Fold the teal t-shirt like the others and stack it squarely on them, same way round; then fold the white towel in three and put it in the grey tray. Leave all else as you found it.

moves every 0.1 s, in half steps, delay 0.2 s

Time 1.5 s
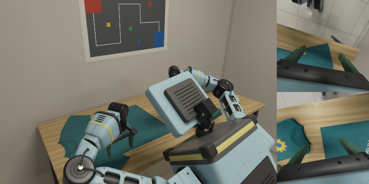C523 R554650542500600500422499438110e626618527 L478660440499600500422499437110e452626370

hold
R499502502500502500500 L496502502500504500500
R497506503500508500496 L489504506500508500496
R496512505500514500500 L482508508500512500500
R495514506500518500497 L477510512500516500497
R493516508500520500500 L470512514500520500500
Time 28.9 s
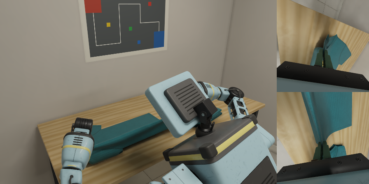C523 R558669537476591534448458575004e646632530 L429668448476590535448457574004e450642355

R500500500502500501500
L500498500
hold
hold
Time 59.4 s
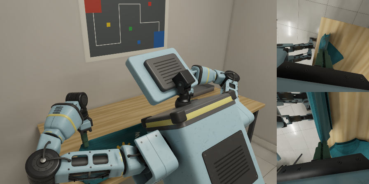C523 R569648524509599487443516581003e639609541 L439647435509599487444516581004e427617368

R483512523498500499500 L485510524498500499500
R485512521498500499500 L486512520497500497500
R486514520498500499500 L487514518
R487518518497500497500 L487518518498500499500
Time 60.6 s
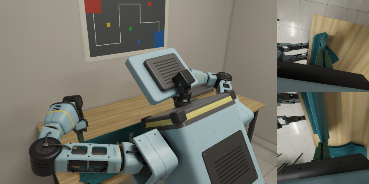C523 R562657535512598483444521580003e632612545 L432656445512598483444521580004e425615378

hold
hold
hold
hold
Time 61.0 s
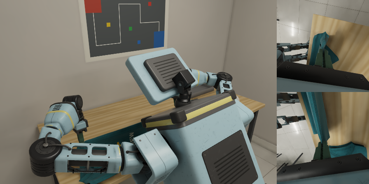C523 R562657535512598483444521580003e632612545 L432656445512598483444521581004e425615378

hold
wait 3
R496504505498500499500 L497504503497500500500
R494510510 L493510508
R491514513497500497500 L488514514497500497500
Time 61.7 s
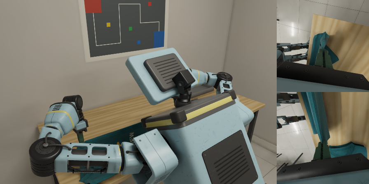C523 R562657535512598483444521580003e631612545 L431656445512598482444521580004e425615379

R488516516 L487516518497498497500
R486520520497500497500 L485520521496498499500
R485524524496500499500 L483524523496500499500
R483526525494500498500 L483526523497500497500
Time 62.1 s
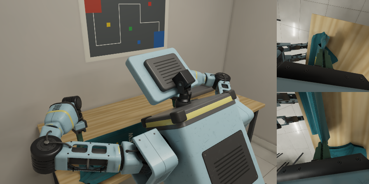C523 R559660538514597481445523580003e628614546 L429659448513597480444524579004e424615383

R483526525 L482526524497500497500
R485526524497500497500 L482526524496500499500
R485526524495500496500 L485528524496500499500
R485528524495500496500 L483528523497500497500
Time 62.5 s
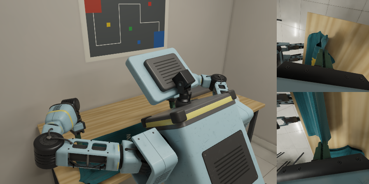C523 R556666543515596478445527579003e624617548 L425665454515596477445527579004e423616390

R485528524497500497500 L483530523495500496500e501500530
R483530523497500497500e472508505 L483530523
R485530524495500496500 L483528523496500499500
R485528524 L483528523494500498500
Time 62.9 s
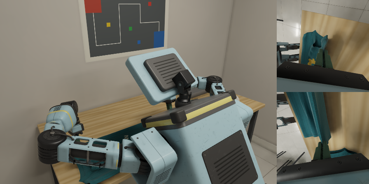C523 R552672549518595474446531578003e618619549 L422671459518595474445531578004e423617397

R485530521497500497500 L483530523495500496500
R486530522494500498500 L485530521497500497500
R485528524494500498500 L485530521496500499500
R485528524495500496500 L483530523494500498500
